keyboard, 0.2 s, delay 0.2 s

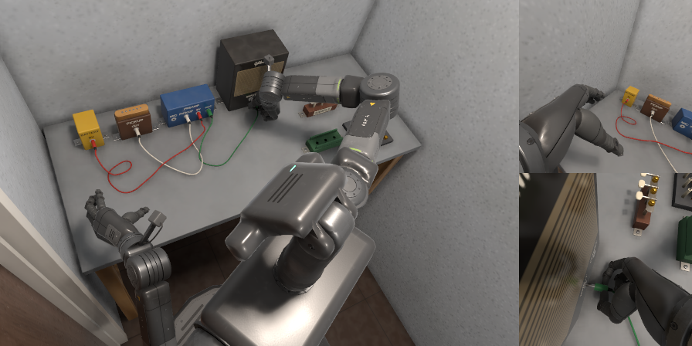R 144 1005 867, -55 81 21, 82 50 27, 2, tips 18 34 107, 23 56 109, 7 45 63, -10 43 56, -22 42 51. L -197 877 420, -1 60 80, 96 23 -17, 96, tips 15 12 123, 21 -106 124, 4 -106 125, -13 -107 122, -28 -104 102. Base. Camera 1854, 14 85 52, 99 -16 0

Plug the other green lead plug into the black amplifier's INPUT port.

R> a2 r1 w4 e1 x2 thumb 1 6 -4 index 1 -4 -4
